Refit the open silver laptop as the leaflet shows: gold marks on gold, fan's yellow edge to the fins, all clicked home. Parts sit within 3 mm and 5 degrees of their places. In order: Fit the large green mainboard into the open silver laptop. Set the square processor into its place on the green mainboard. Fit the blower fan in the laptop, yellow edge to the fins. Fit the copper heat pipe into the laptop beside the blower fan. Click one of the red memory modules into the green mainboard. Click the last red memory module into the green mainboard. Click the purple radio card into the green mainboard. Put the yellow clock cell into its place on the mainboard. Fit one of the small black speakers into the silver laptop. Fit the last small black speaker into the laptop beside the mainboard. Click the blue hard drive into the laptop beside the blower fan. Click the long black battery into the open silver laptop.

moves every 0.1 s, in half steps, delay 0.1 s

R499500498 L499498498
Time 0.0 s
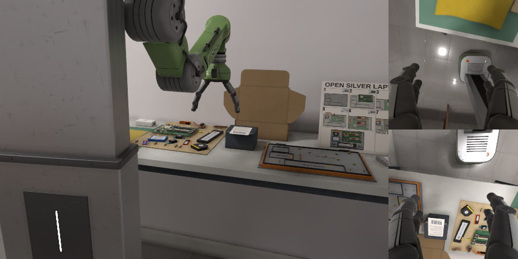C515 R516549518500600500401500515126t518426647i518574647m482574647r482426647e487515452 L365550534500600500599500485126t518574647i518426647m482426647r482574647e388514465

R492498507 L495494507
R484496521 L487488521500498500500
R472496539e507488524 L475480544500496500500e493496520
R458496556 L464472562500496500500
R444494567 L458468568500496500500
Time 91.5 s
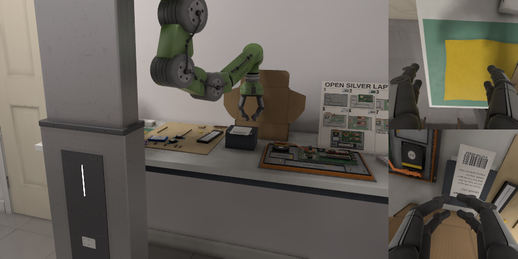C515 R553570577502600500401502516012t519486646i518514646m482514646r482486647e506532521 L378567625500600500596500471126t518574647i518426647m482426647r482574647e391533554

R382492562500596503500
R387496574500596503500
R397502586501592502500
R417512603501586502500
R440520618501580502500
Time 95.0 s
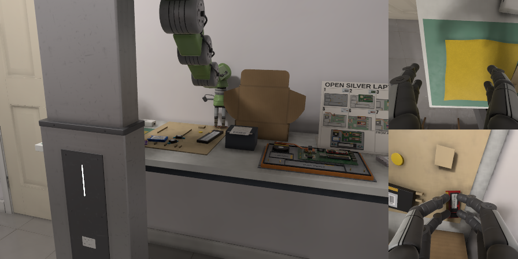C515 R530594639500600500510500599012t519486646i518514646m482514646r482486646e508526565 L378567625500600500596500471126t518574647i518426647m482426647r482574647e391533554

hold
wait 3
Rt500501500i500498500m500498500r500501500
Rt500504500i500495500m500496500r500504500
Rm500496500
Rt500499500i500499500m500501500r500504500
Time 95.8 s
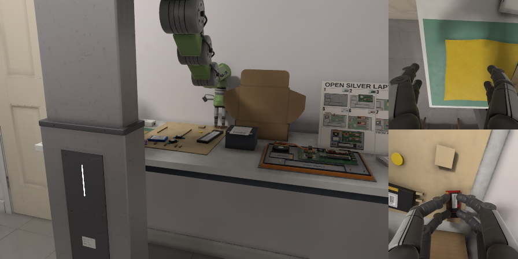C515 R530594638500600500510500599011t519487646i518514647m482513646r482488646e508526565 L378567625500600500596500471126t518574647i518426647m482426647r482574647e391533554

Ri500500499r500504500
Rr500504500
Rr500504500
Rt500502500i500496499m500497499r500502499
Rt500508497i500487495m500488495r500510495
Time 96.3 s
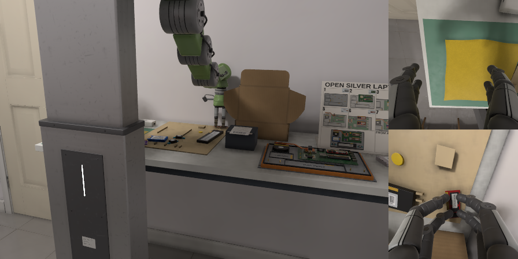C515 R530594638500600500510500599012t519486646i518514647m482514647r482493646e508526565 L378567625500600500596500471126t518574647i518426647m482426647r482574647e391533554

Rt500514494i500479490m500480491r500517490
Rt500516493i500476488m500480490r500520489
R500498497i500475488
R500496497t500515493m500486493
R500488497
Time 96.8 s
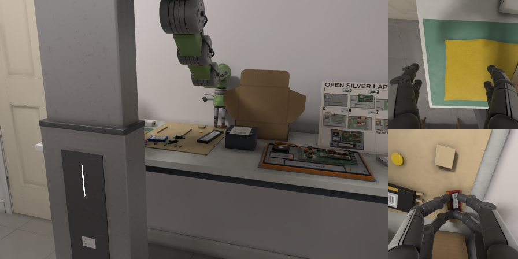C515 R530594638500600500510500599011t519487646i518514647m482506643r482495645e508526564 L378567625500600500596500471126t518574647i518426647m482426647r482574647e391533554

R500480497
R500474497
R500470497
R500468497
R500470497
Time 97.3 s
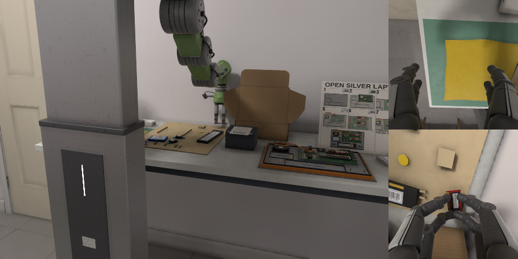C515 R530589638500600500510500599011t519488646i518515647m482506643r482495645e507526564 L378567625500600500596500471126t518574647i518426647m482426647r482574647e391533554

R500478497
R500488497
R500494497
hold
hold
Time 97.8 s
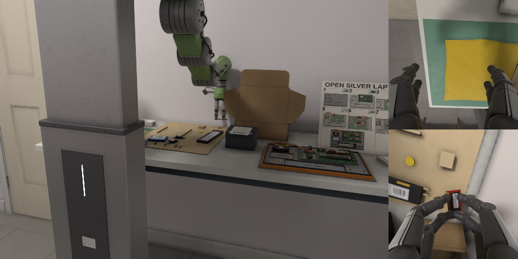C515 R530585638500600500510500599011t519488646i518515647m482506643r482495645e508526564 L378567625500600500596500471126t518574647i518426647m482426647r482574647e391533554

hold
R487490482
R474478464
R457464442
R449454425500498500500
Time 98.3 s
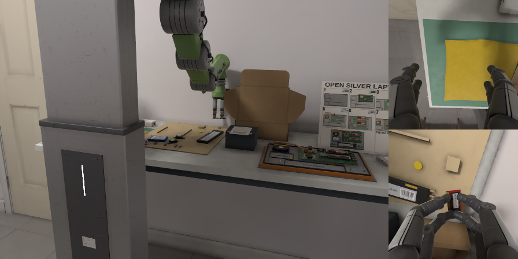C515 R527582634500600500510500599011t519488646i518515647m482506643r482495645e506530561 L378568625500600500596500471126t518574647i518426647m482426647r482574647e391533554

R453458421500488500500
R468466427498476501500
R477472430498470501500
R489474420498460501500
R506474403498446501500
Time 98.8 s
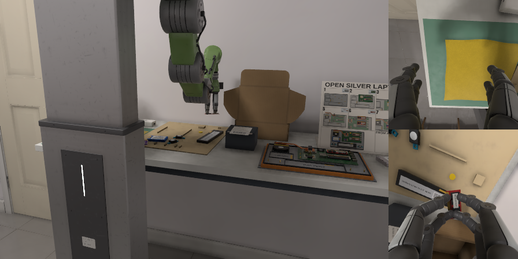C515 R517573615500600502493498600011t519488646i518515647m482506643r482495645e500539546 L378568625500600500596500471126t518574647i518426647m482426647r482574647e391533554

R526476390501432502500
R552484389501420502500
R576492398500412503500
R589496410500408503500
R594500422500408503500
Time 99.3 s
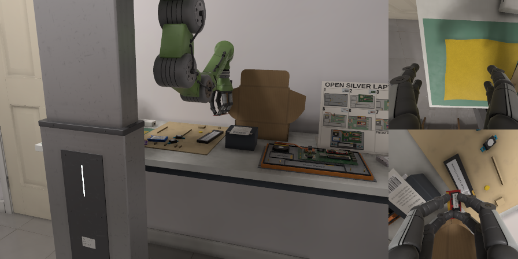C515 R528568588497600503432496573011t519488646i518515647m482506643r482495645e499534524 L378567625500600500596500471126t518574647i518426647m482426647r482574647e391533554

R597502429500406503500
R598502433498406501500
R598502436498408501500
R600502438498408501500
R602504438500408503500
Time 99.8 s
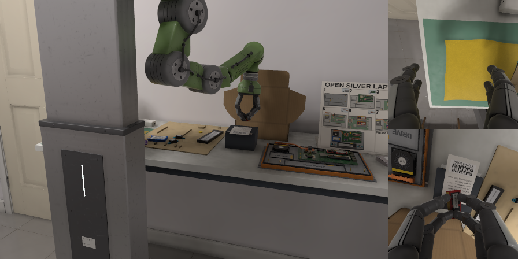C515 R553569571493600498400493499011t519488646i518515647m482506643r482495645e505525518 L378567625500600500596500471126t518574647i518426647m482426647r482574647e391533554

R605508435498408501500
R610510431498408501500
R611512430497412500500
R612514427497418500500
R609518427499428498500
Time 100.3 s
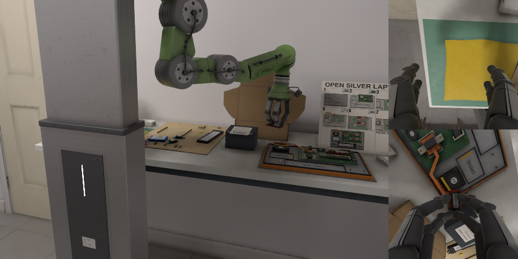C515 R581572554493599492432489427011t519488646i518515647m482506643r482495645e518517519 L378567625500600500596500471126t518574647i518426647m482426647r482574647e391533554

R609522427499440498500
R609524427497458497500
R608528426500478497500
R605530425
R600528429
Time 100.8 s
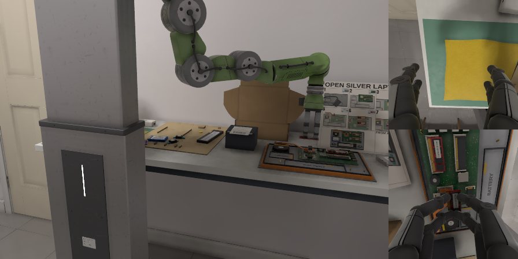C515 R607578536496599489465488407011t519488646i518515647m482506643r482495645e536514517 L378567625500600500596500471126t518574647i518426647m482426647r482574647e391533554

R588524437
R572520449
R554516461
R532512475
R515510487
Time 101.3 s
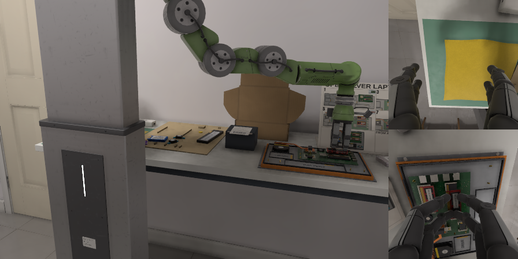C515 R629585521496599489466489407011t519488646i518515647m482506643r482495645e555509513 L378567625500600500596500471126t518574647i518426647m482426647r482574647e391533554

hold
hold
R497498500499500498500
hold
hold
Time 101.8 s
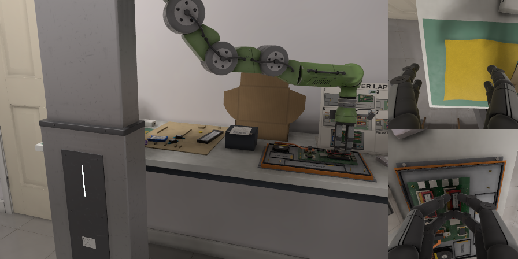C515 R630586520498599489465489407011t519488646i518515647m482506643r482495645e557509512 L378567625500600500596500471126t518574647i518426647m482426647r482574647e391533554

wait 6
R497498500
R496498501
hold
hold
hold
R497500497504500499500
R495504497509500498500
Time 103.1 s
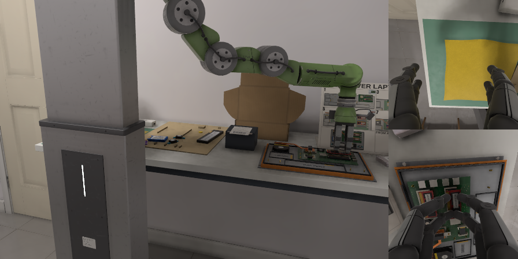C515 R630586520498599489465488407011t519488646i518515647m482506643r482495645e557510513 L378567625500600500596500471126t518574647i518426647m482426647r482574647e391533554

R493506495510500496500
R493508498
R496508498503500497500
R497510500
R499508498
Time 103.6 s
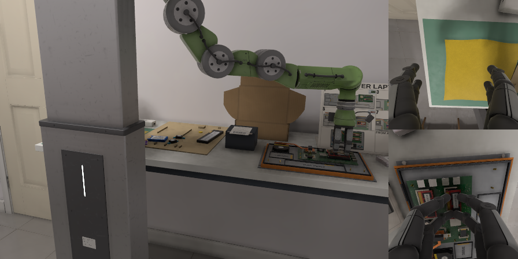C515 R629588520500600494465494406011t519488646i518515647m482506643r482495645e554513511 L378567625500600500596500471126t518574647i518426647m482426647r482574647e391533554

R499506498
hold
R496500498
hold
Re500522500
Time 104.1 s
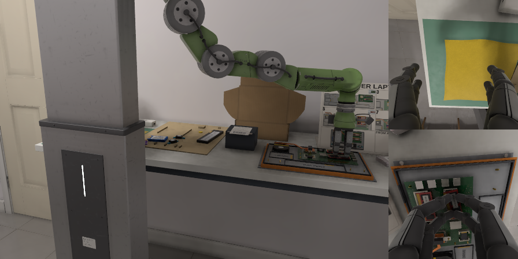C515 R629590520500600494465495406004t519491645i518512646m482506643r482495645e554514510 L378567625500600500596500471126t518574647i518426647m482426647r482574647e391533554

Re498518501
hold
hold
hold
hold
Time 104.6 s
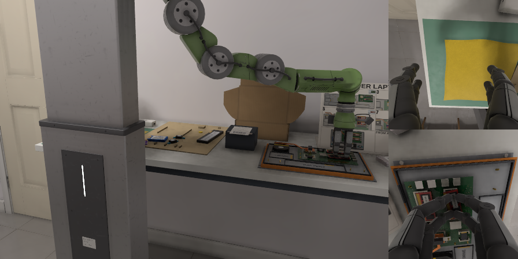C515 R629590520500600494465495406004t519491645i518512646m482506643r482495645e554516510 L378567625500600500596500471126t518574647i518426647m482426647r482574647e391533554

R499494498
R499492498500502500500
R497490497502508499500
R497490497503512500500
R499492496503516500500
R499494496503516500500
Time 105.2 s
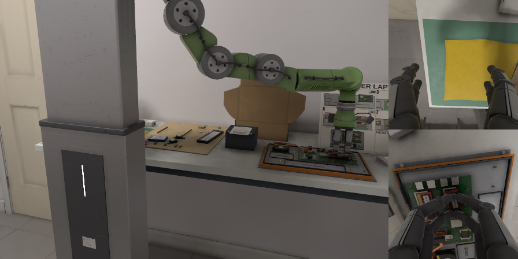C515 R629589520499600495459496409004t519491645i518512646m482506643r482495645e554516510 L378567625500600500596500471126t518574647i518426647m482426647r482574647e391533554

R497498497503512500500
R499498498503508500500
hold
hold
hold
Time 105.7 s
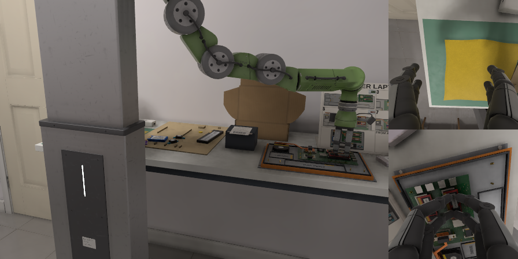C515 R629589519499600497452497412004t519491645i518512646m482506643r482495645e554516509 L378567625500600500596500471126t518574647i518426647m482426647r482574647e391533554

hold
R496498498
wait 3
R497500500499500498500
R496502501
R496504501499500498500
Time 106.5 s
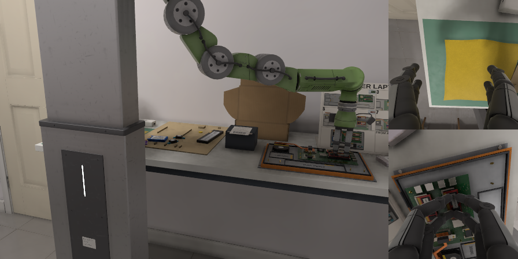C515 R629589519499600497452497412004t519491645i518512646m482506643r482495645e554516509 L378567625500600500596500471126t518574647i518426647m482426647r482574647e391533554

R497504500499500498500
R497504497
R497504497
hold
R497502500
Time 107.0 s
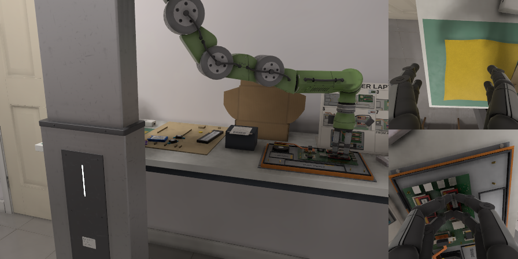C515 R629591520500600496452497412004t519491645i518511646m482506643r482495645e553517509 L378567625500600500596500471126t518574647i518426647m482426647r482574647e391533554

hold
hold
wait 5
R499508498
R499518498
R497530500
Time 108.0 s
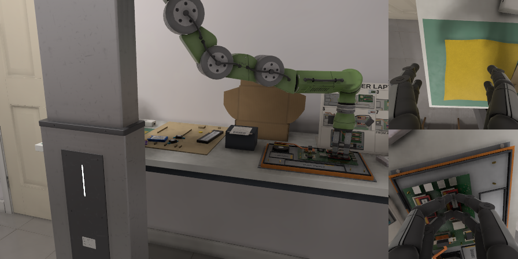C515 R629591520500600496452497412004t518491645i518512646m482506643r482495645e554517510 L378567625500600500596500471126t518574647i518426647m482426647r482574647e391533554

R497542500
R497550500
R497556497
hold
R497554497
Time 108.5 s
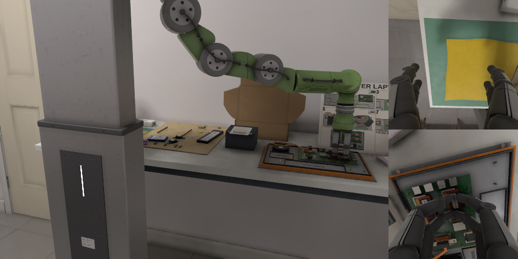C515 R629591520502600496452498412005t518492644i518513646m482506642r482496644e555517510 L376568625501600500596499471126t518574647i518426647m482426647r482574647e391533554

hold
hold
hold
R497538497
R497522497
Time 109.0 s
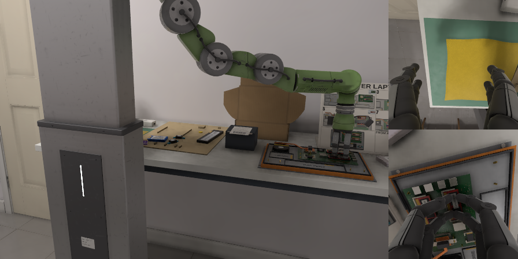C515 R629591520502600496452497412005t518492644i518513645m482506642r482496644e555517510 L377568625501600500596500471126t518574647i518426647m482426647r482574647e391533554

R497508500
R497498500
R496494498
R497494497
R499494498
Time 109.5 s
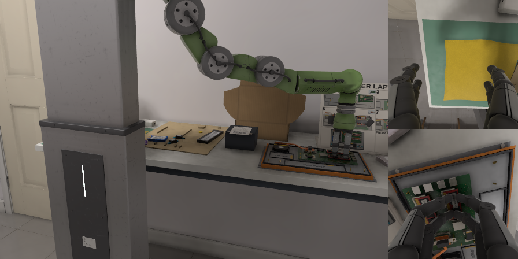C515 R629591520500600496452496412004t518491645i518512646m482506643r482495645e554517510 L378567625500600500596500471126t518574647i518426647m482426647r482574647e391533554

hold
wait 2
R497494500t500509495i500480490m500488494r500516491
R497492500t500504498i500489495m500496498r500507496
R497490500t500497501i500499499m500505502r500495500
R497488500t500495502i500503501m500508504r500491502
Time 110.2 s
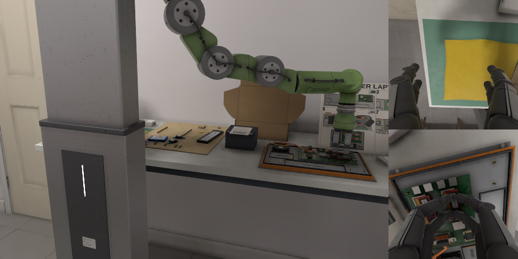C515 R629591520500600496452496412004t518491645i518512646m482506643r482495645e553517510 L378567625500600500596500471126t518574647i518426647m482426647r482574647e391533554

R497490500t500493503i500506502m500507503
R497488500
R491478505
R480468517r500499500
R460462540
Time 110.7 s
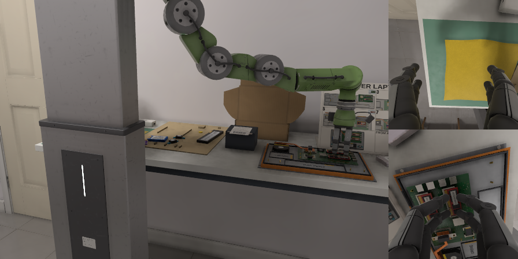C515 R629587520500600496452497412012t518486647i518514647m482514647r482486647e553516510 L378567625500600500596500471126t518574647i518426647m482426647r482574647e391533554

R437460562
R419464581
R414468590
R412472591
R411476590
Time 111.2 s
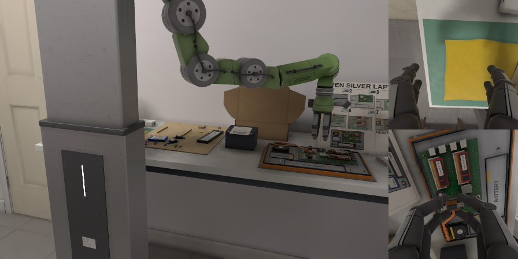C515 R613578537501600496452497412012t518486647i518514647m482514647r482486647e539520516 L378567625500600500596500471126t518574647i518426647m482426647r482574647e391533554

R406478587500494503500
R399480582498488501500
R392484577500478500500
R389488570500470500500
R385492562500462500500
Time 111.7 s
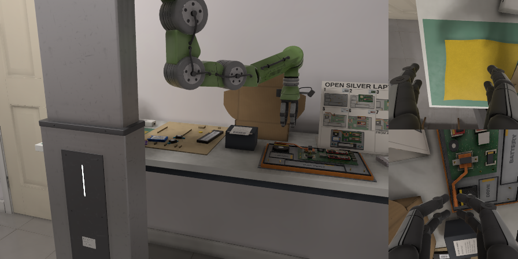C515 R589572560502600496460497409012t518486647i518514647m482514647r482486647e523522521 L378567625500600500596500471126t518574647i518426647m482426647r482574647e391533554

R381496558500458500500
R380500551499454498500
R378502545499452498500
R374506538500448500500
R373508533500446500500
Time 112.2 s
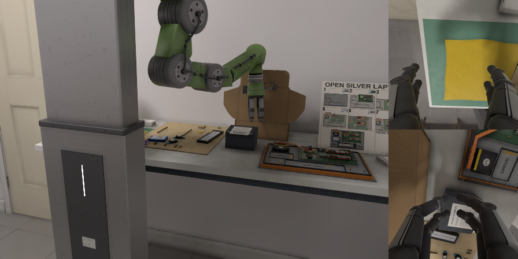C515 R558571575506600496496496400012t518486647i518514647m482514647r482486647e505524520 L378567625500600500596500471126t518574647i518426647m482426647r482574647e391533554

R372510529500444500500
R372512523502442499500
R371514516502442499500
R369514510502442499500
R369514505502442499500
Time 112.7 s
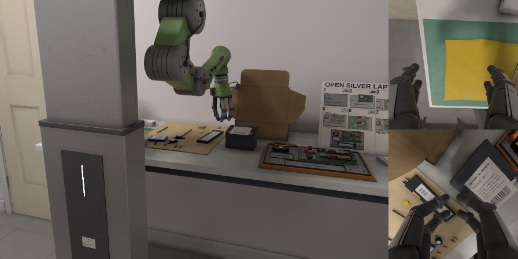C515 R525574583510600500545496411012t518486647i518514647m482514647r482486647e492527512 L378567625500600500596500471126t518574647i518426647m482426647r482574647e391533554

R370516499503442500500
R370516491503444500500
R371516482503444500500
R373518469501446502500
R377520461501450502500
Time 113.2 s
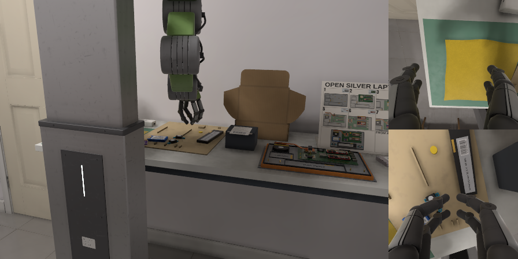C515 R491577582510599507583496444012t518486647i518514647m482514647r482486647e487529502 L378567625500600500596500471126t518574647i518426647m482426647r482574647e391533554

R379520454501454502500
R382520452503456500500
R387520449501462502500
R399522453501468502500
R415522460500476503500
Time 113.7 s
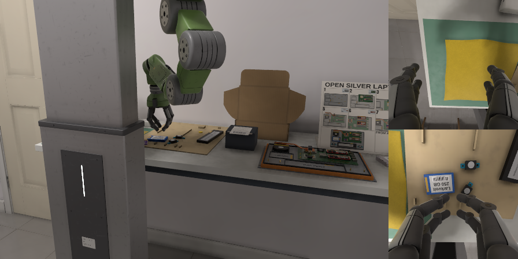C515 R460582572507599512598495481012t518486647i518514647m482514647r482486647e489531496 L378567625500600500596500471126t518574647i518426647m482426647r482574647e391533554

R436524468500484503500
R460524481500492503500
R480522489500496503500
hold
hold
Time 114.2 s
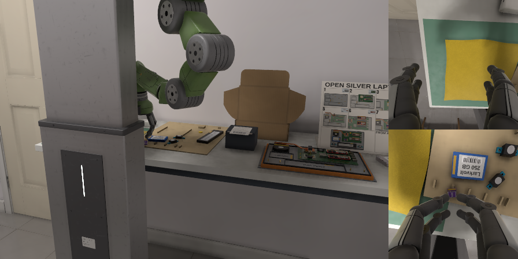C515 R445588566505599513600496494012t518486647i518514647m482514647r482486647e489534497 L378568625500600500596500471126t518574647i518426647m482426647r482574647e391533554

hold
R500500497
hold
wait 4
R503500497
hold
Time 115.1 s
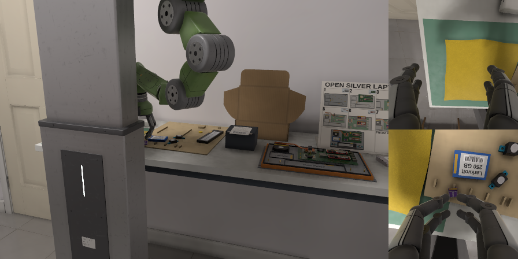C515 R445588565504599513600497494012t518486647i518514647m482514647r482486647e489534496 L378568625500600500596500471126t518574647i518426647m482426647r482574647e391533554

hold
hold
R503514497501498502500
R505528496501496504500
R503530495501496504500
R502524496501498504500
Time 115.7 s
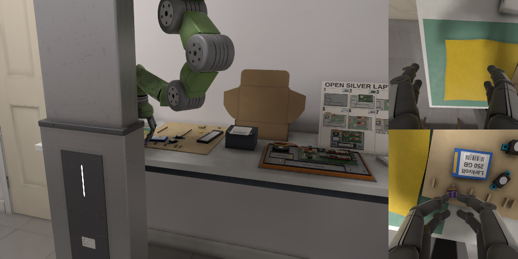C515 R446591565503599514600498495012t518486647i518514647m482514647r482486647e490536495 L378568625500600500596500471126t518574647i518426647m482426647r482574647e391533554

R502516499
R502512499
hold
hold
hold
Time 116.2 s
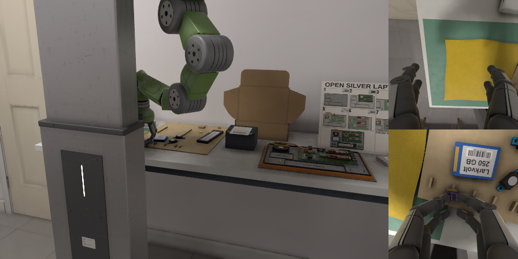C515 R446595565501599514600500496012t518486647i518514647m482514647r482486647e491537494 L378567625500600500596500471126t518574647i518426647m482426647r482574647e391533554

Rt500505500m500495500r500505500
hold
Rt500506500m500495500r500506500
Rt500506500m500495500r500506500
R502502499t500504500m500495500r500506500
Rt500503498i500497499m500498499r500502499
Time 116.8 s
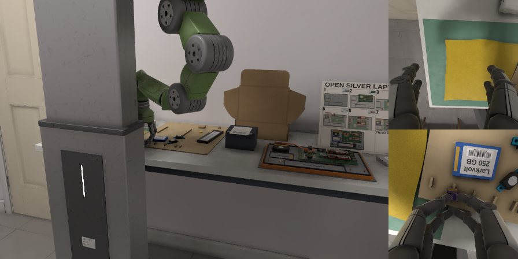C515 R446595565501599514600500496009t518490648i518515647m482509647r482492647e491537494 L378567625500600500596500471126t518574647i518426647m482426647r482574647e391533554

Rt500506497i500492497m500494497r500506497
Rt500510495i500487495m500489494r500511494
R502500499t500511495i500486494m500488494r500512493
R502498499t500512495r500512494
R502494499t500511495i500487496
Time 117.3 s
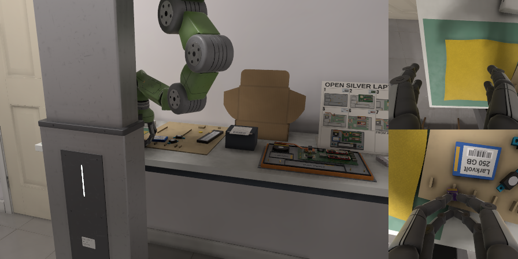C515 R446595565501599514600500496007t518490647i518513646m482506646r482495646e491537494 L378567625500600500596500471126t518574647i518426647m482426647r482574647e391533554

R502488499i500487495
R502478499
R500472497t500507497i500490496m500493497r500507497
R500470497t500504498i500494497m500496498r500504498
R499470498i500494498
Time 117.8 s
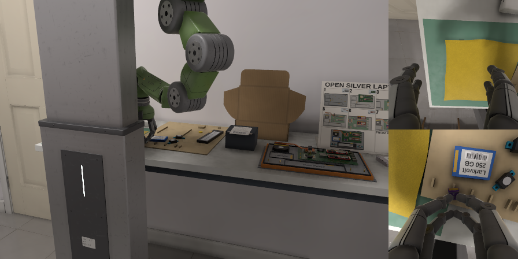C515 R446591565501599514600500496005t518492647i518513647m482506646r482495646e491536494 L378568625500600500596500471126t518574647i518426647m482426647r482574647e391533554

R499476498
R502484499
hold
hold
R499498498
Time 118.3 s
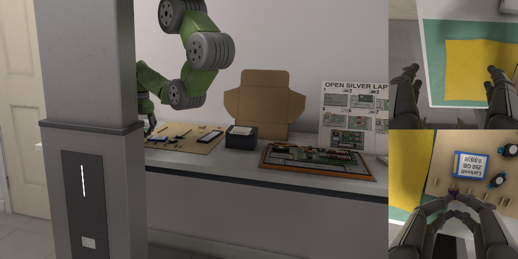C515 R446586565501599514600500496005t518492646i518514647m482507646r482494646e491534495 L378568625500600500596500471126t518574647i518426647m482426647r482574647e391533554

hold
hold
hold
R515484503500504500500
R533470511497508500500e497498500
R559466523497516500500e493498501
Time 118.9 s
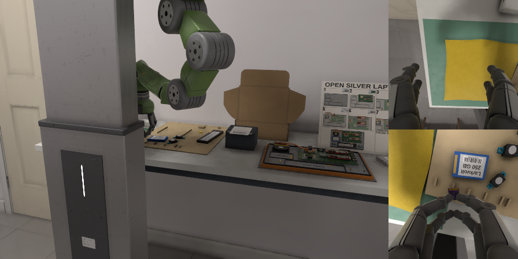C515 R447585565501599514600500495005t518492646i518513647m482507646r482494646e491534495 L378568625500600500596500471126t518574647i518426647m482426647r482574647e391533554

R584470533494524500500t500505498i500493497m500495498r500505498e491500505
R605472542493530501500t500506498i500492497m500493498r500507498e488496513
R613478545493536501500t500507497i500490496m500492497r500508497
R619482546491540502500i500489496m500491496r500509496
R620484541491542502500t500508496i500488495m500490495r500511495e494494548
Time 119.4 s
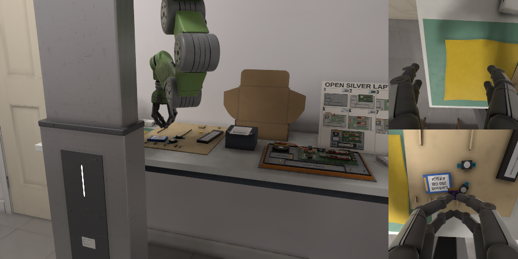C515 R469578574502600508596501473005t518492647i518513647m482506646r482494646e488533497 L378567625500600500596500471126t518574647i518426647m482426647r482574647e391533554

R625484535491546502500t500509495i500486494m500488494r500512494e501492550
R629484524490550504500e509488550
R630484512490552504500m500489495
R630486501491552505500
R630486491491552508500
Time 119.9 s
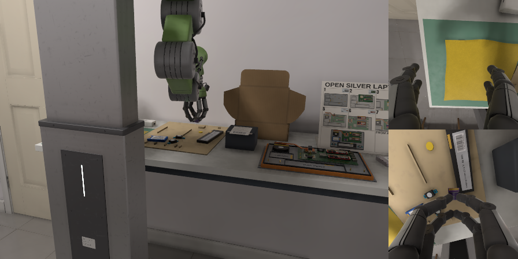C515 R501574582498600499577501436005t518492646i518514647m482506646r482495646e489530509 L378568625500600500596500471126t518574647i518426647m482426647r482574647e391533554

R630486483492554509500e540488537
R628486474494554508500e546490532
R627488467494552508500
R625488461495550510500
R622490455495550510500
